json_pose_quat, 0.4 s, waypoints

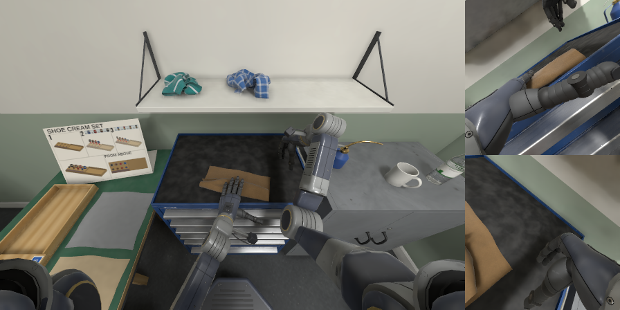R 569 -218 1062, -17 14 -97, 97 20 -14, 63, tips 15 -18 121, 21 60 125, 4 60 125, -14 107 122, -28 103 103. L 430 -21 922, 47 -18 -87, -86 15 -49, 96, tips 122 -3 32, 27 -145 95, 5 -155 100, -17 -146 97, -40 -123 85. Base. Head 0 46. Camera 113 -1 1549, 70 0 -72, 0 -100 0
{"right": {"position": [0.569, -0.218, 1.062], "rotation": [0.113, -0.632, -0.767, 0.000], "gripper": 0.063, "thumb": [0.015, -0.018, 0.121], "index": [0.021, 0.060, 0.125], "middle": [0.004, 0.060, 0.125], "ring": [-0.014, 0.107, 0.122], "little": [-0.028, 0.103, 0.103]}, "left": {"position": [0.430, -0.021, 0.922], "rotation": [0.128, -0.613, 0.747, -0.224], "gripper": 0.096, "thumb": [0.122, -0.003, 0.032], "index": [0.027, -0.145, 0.095], "middle": [0.005, -0.155, 0.100], "ring": [-0.017, -0.146, 0.097], "little": [-0.040, -0.123, 0.085]}, "base": [0.000, 0.000, 0.000], "head": [0.002, 0.798]}

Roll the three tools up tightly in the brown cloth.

{"right": {"position": [0.570, -0.218, 1.062], "gripper": 0.064, "thumb": [0.014, -0.019, 0.121], "index": [0.021, 0.059, 0.126], "middle": [0.004, 0.060, 0.126], "ring": [-0.014, 0.106, 0.122], "little": [-0.028, 0.104, 0.102]}, "left": {"position": [0.445, -0.024, 0.920], "rotation": [0.115, -0.617, 0.750, -0.209], "index": [0.027, -0.148, 0.091], "middle": [0.004, -0.158, 0.097], "ring": [-0.017, -0.145, 0.097]}}
